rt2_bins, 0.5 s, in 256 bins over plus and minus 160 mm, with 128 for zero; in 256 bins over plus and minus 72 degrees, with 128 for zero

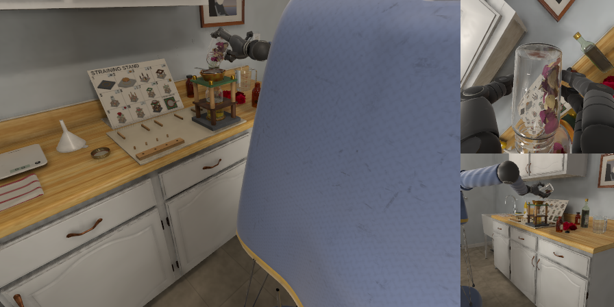R 838 -387 1277, 100 -1 2, 1 -59 -80, 75, tips 0 -49 176, 15 50 178, -15 47 178. Base. Camera -110 419 1426, 64 -57 -52, -68 -73 -2

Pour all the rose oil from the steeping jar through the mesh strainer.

0 128 129 129 127 128 128 154 128 128 128 128 128 128 128 128 128 128 128 128
